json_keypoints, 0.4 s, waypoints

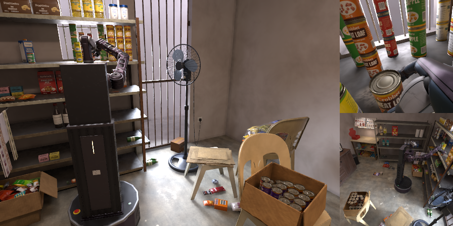R 632 74 1312, 24 75 -62, 95 -30 0, 65, tips 13 0 105, 20 79 107, 5 78 106, -9 34 55, -18 33 50. Base. Camera -1337 -241 1348, 93 -19 -30, -20 -98 -1
{"arm": {"points": [603.0, -15.9, 1386.1, 590.9, 86.7, 1311.5, 672.4, 61.0, 1311.9], "thumb": [12.8, 0.4, 104.6], "index": [19.6, 78.7, 107.2], "middle": [5.0, 78.2, 105.7], "ring": [-8.6, 34.1, 55.0], "little": [-17.6, 32.6, 49.9]}, "base": [0.0, 0.0, 0.000]}

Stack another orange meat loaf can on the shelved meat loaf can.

{"arm": {"points": [496.6, -136.3, 1403.4, 482.5, -33.2, 1328.5, 568.0, -60.4, 1328.9], "thumb": [12.9, -2.8, 104.6], "index": [19.8, 81.8, 105.2], "middle": [5.0, 81.2, 105.7], "ring": [-8.7, 34.3, 54.3], "little": [-17.3, 32.7, 50.3]}, "base": [0.0, 0.1, 0.000]}
